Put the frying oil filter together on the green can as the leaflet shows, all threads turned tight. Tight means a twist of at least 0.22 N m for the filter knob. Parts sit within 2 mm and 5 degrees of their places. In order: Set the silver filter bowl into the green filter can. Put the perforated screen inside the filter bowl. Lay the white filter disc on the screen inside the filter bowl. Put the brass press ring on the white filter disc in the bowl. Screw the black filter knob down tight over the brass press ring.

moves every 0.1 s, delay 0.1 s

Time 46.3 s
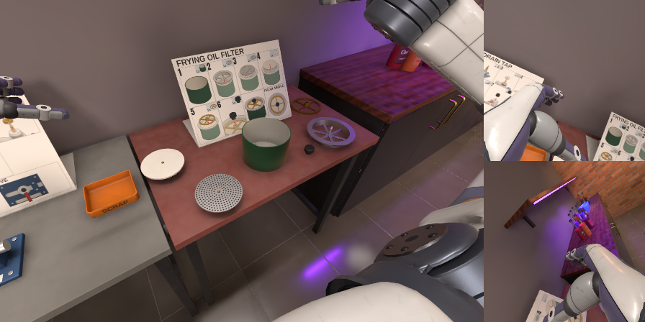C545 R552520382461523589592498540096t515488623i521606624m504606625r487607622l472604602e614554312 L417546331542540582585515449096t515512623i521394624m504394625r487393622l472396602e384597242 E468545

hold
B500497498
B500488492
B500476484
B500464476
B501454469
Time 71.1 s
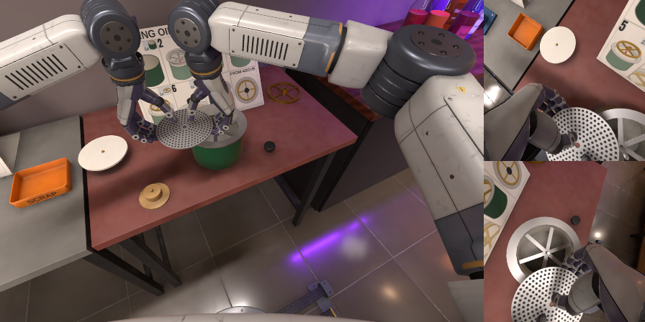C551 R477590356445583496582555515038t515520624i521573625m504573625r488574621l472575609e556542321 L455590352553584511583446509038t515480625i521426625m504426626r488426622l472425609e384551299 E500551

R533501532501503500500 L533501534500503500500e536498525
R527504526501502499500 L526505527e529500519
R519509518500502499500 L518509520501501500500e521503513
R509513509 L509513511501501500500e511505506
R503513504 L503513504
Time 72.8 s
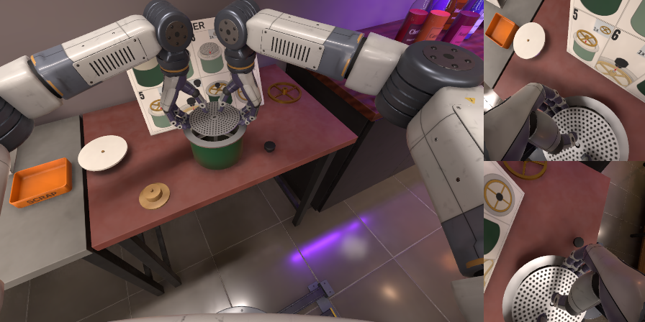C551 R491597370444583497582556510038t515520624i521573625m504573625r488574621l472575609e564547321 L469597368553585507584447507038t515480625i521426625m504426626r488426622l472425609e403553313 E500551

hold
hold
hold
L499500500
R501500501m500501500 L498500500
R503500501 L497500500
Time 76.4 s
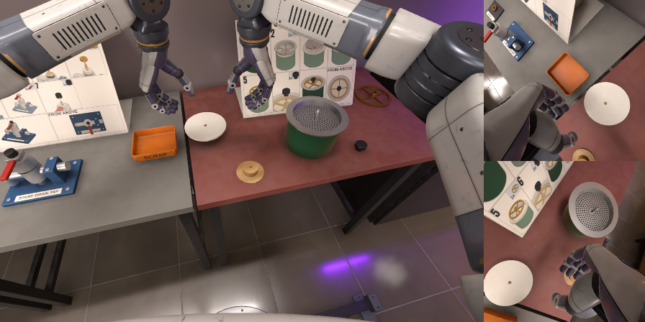C551 R498584371445583497583555510038t515520624i521573625m504573625r488574622l472575609e570541320 L462584367553584507584446507038t515480625i521427625m504426626r488426622l472425609e400544310 E500551

hold
hold
hold
hold
hold
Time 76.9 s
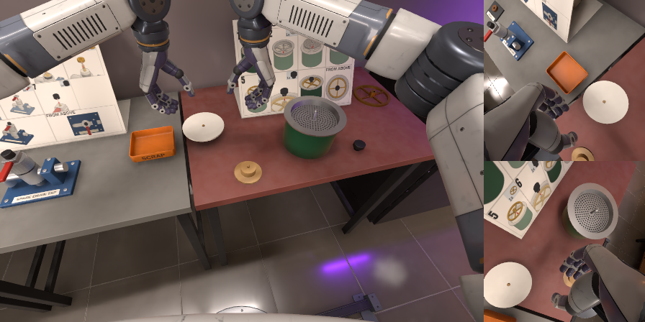C551 R498584371444583497582556510038t515520624i521573625m504573625r488574622l472575609e569541320 L462584367553585507584447507038t515480625i521427625m504426626r488426622l472425609e399544310 E500551

hold
hold
hold
R495508503500505500500 L498508509500505500500
R490517507500510500500 L496517518500510500500
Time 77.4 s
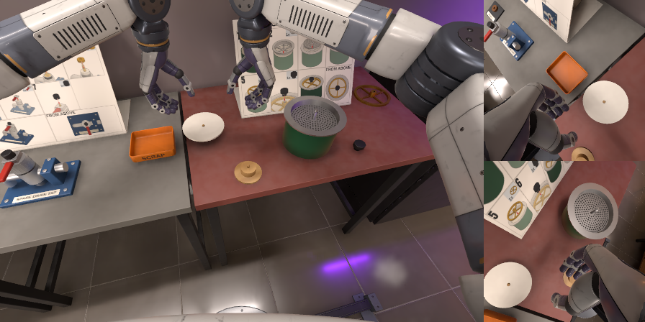C551 R498584371444583497582556509038t515520624i521573625m504573625r488574622l472575609e569541320 L462584367553585507584447506038t515480625i521427625m504426626r488426622l472425609e399544310 E500551

R484526511500515499500 L493527528501514499500
R480531513501518499500 L491532535501518499500
R477537514501521499500 L490536540501521499500
R477538515501522499500 L491537542502522499500
R479534513501520499500 L492535538502520500500
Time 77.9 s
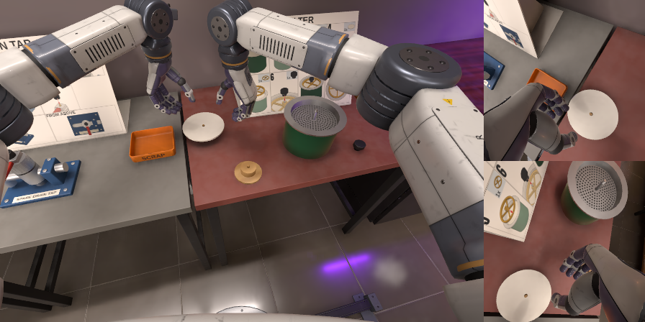C551 R489600378447583515582555484038t515520624i521573625m504573625r488574622l472575609e557548321 L458600384554584490581445480038t515480625i521427625m504426626r488426622l472425609e405550313 E500551

R483527511501517499500 L493529531502516500500
R488519507501512499500 L495521523502511500500
R492513504501508500500 L497513515502508500500
R496506502501504500500 L499506507
L500502503
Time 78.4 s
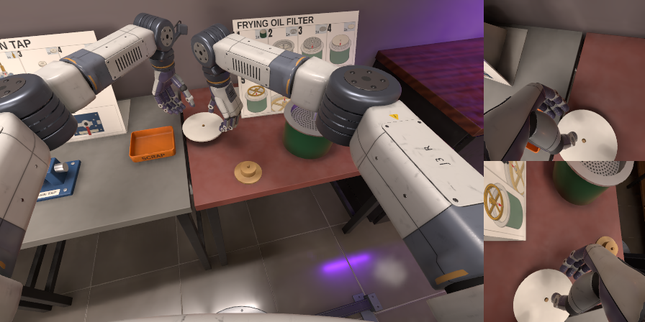C551 R482612383453584528576554465038t515520624i521573625m504573625r488574622l472575609e542555320 L455612396551584479574445460038t515480625i521427625m504426626r488426622l472425609e417557318 E500551

hold
hold
R502506498 L500505498
R503512496e509503500 L500511497
R502518497e505506500 L501517497
R500519499e500508499 L502519499
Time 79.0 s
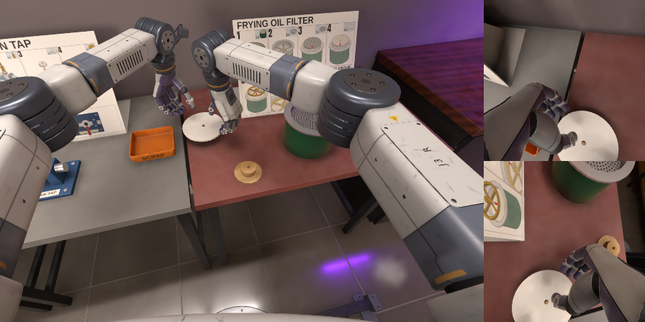C551 R482614382453584528576554465038t515520624i521573625m504573625r488574622l472575609e543556321 L455614396551584480574446460038t515480625i521427625m504426626r488426622l472425609e417558318 E500551

R499520500 L501520499
R499517501 L501517500e501504499
R498512501 L502512499
R497506501 L503506498
R495503502 L505503497
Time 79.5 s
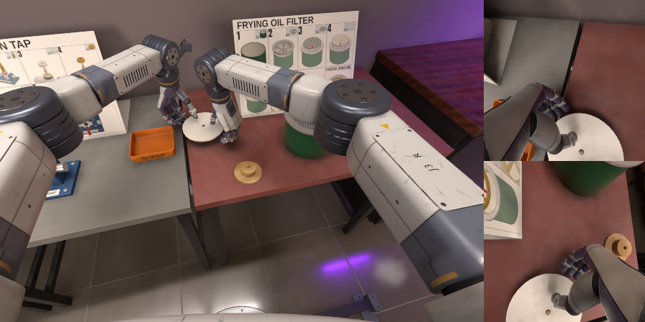C551 R482623382453584528576554465038t515520624i521573625m504573625r488574622l472575609e541560320 L455623395551584480574446460038t515480625i521427625m504426626r488426622l472425609e417561318 E500551

R494501503 L506501497
R494499503 L506499497
R496498502 L504498498
R498497502 L502497499
R499496501 L501496500
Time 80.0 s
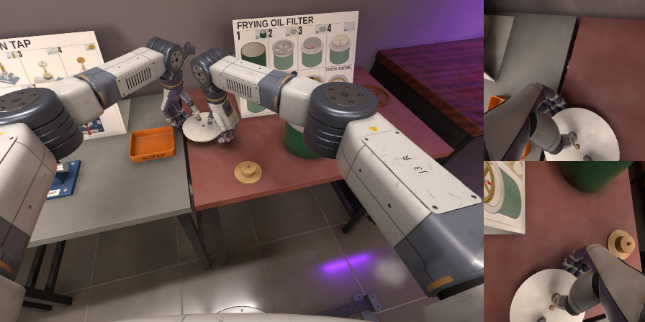C551 R479624383453584528576554465038t515520624i521573625m504573625r488574622l472575609e537561319 L458623394551584480574446460038t515480625i521427625m504426626r488426622l472425609e417562318 E500551

R500492500 L500492500
R500489500 L500488500
R500485500 L500484500
R499482500 L500482500
R500482500 L500482500
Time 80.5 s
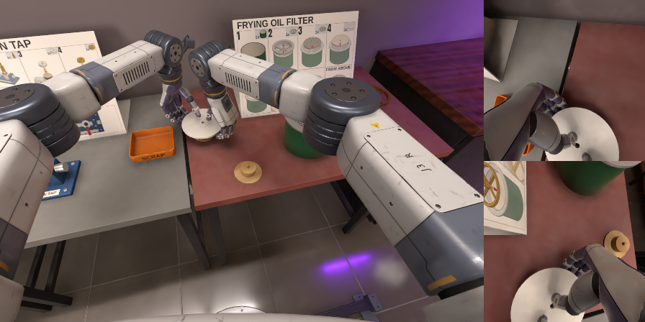C551 R479619384453584528576554465038t515520624i521573625m504573625r488574622l472575609e537558319 L458619394551584480574446460038t515480625i521427625m504426626r488426622l472425609e416560318 E500551

R500485499 L500486499
R500492500 L501492499
R500497500 L501497500
hold
hold
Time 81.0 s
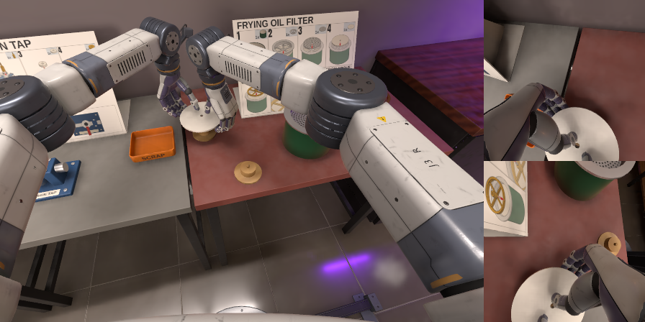C551 R479613384453584528576554465038t515520624i521573625m504573625r488574622l472575609e537555320 L458613394551584480574446460038t515480625i521427625m504426626r488426622l472425609e416557318 E500551

hold
B500500498
B500500495
B500500492
B500500489
B500500487
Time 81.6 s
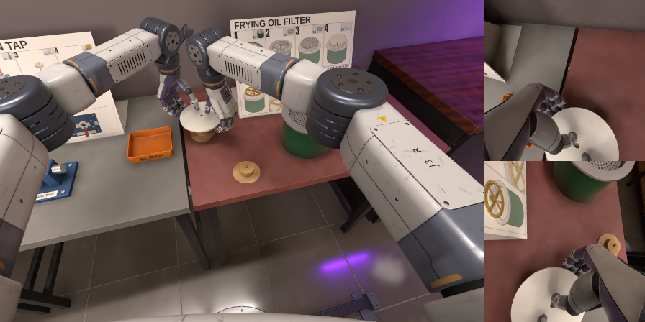C551 R479613384453584528576554465038t515520624i521573625m504573625r488574622l472575609e537555320 L459613394551584480574446460038t515480625i521427625m504426626r488426622l472425609e416557318 E500551

B500500485
B500500484
B500500484
B500500485
B500500486
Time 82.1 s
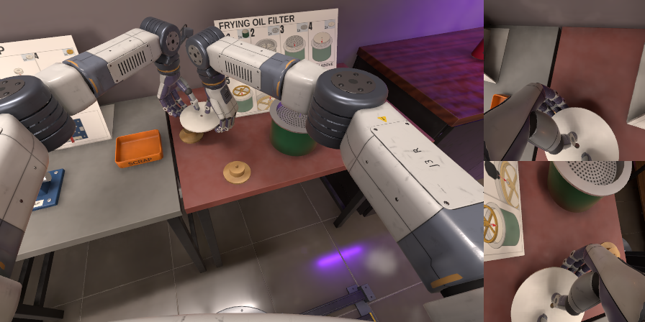C551 R479613384453584528576554465038t515520624i521573625m504573625r488574622l472575609e537555320 L458613394551584480574446460038t515480625i521427625m504426626r488426622l472425609e416557318 E500551

B500500488
B500500491
B500500494
B500500497
hold
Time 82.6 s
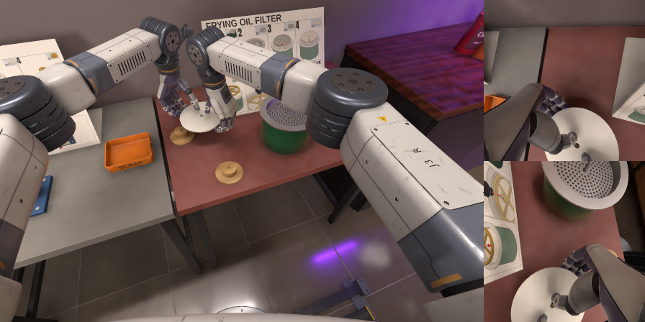C551 R479613384453584528576554465038t515520624i521573625m504573625r488574622l472575609e537555320 L458613394551584480574446460038t515480625i521427625m504426626r488426622l472425609e416557318 E500551

hold
R505495500500499500500 L505495499500499500500
R512489501500497500500 L511489498500497500500
R522479501500494500500 L519479496500494500500
R529472501500492500500 L526472494500492500500
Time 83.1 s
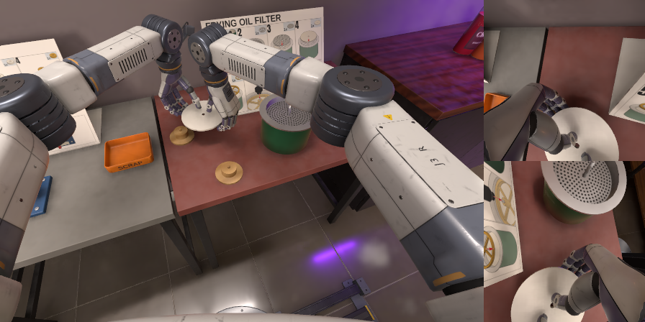C551 R481611384453584527577554467038t515520624i521573625m504573625r488574622l472575609e541554320 L461610393551584481575446461038t515480625i521427625m504426626r488426622l472425609e417556318 E500551

R535466502500490500500 L532466493500490500500
R539463502500489500500 L536463492500489500500
R541463502500488500500e538479499 L538463492500489500500
R543466502500488500500 L540466492500489500500
R547477502499488500500 L545477491499488500500e532485504
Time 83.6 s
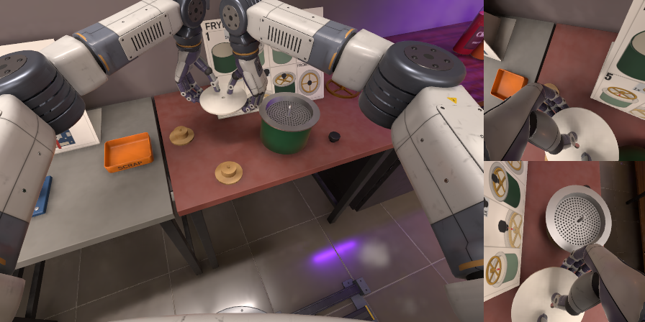C551 R499593384449584519582554482038t515520624i521573625m504573625r488574622l472575609e560546321 L477593390554584491580446475038t515480625i521427625m504426626r488426622l472425609e424548320 E500551

R551489502499488500500 L550489491499488500500e536490503
R554500502500489500500 L553499491500489500500e540496504
R554504502500489500500 L554504491500489500500e540500500
R553507501500489500500 L552507490500489500500e543500499
R549507501500490500500 L549507491500490500500e542497495
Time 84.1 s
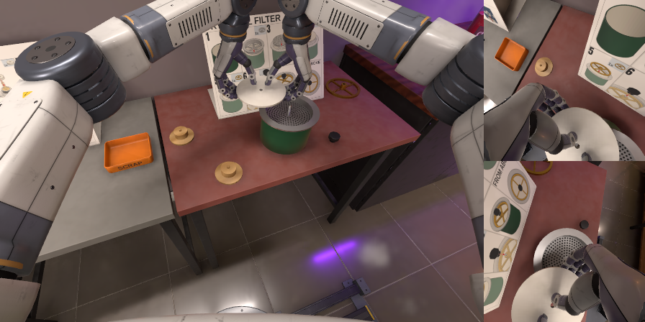C551 R526588384446584507584554499038t515520624i521573625m504573625r488574622l472575609e581543317 L503588385554584502584446493038t515480625i521427625m504426626r488426622l472425609e443544322 E500551

R540510501500492500500 L540509493500492500500e536497494
R527513500500494500500 L527512495500494500500
R514515500500496500500 L514515498500496500500
R505514501 L505515500
R501509501 L501509500
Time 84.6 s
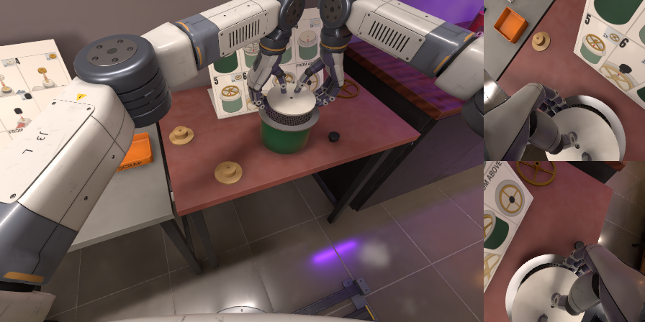C551 R544593384445583500583555511038t515520624i521573625m504573625r488574622l472575609e593547312 L521593382553584509584446505038t515480625i521427625m504426626r488426622l472425609e460545320 E500551

R500503500
L500500499
L500500500
hold
hold
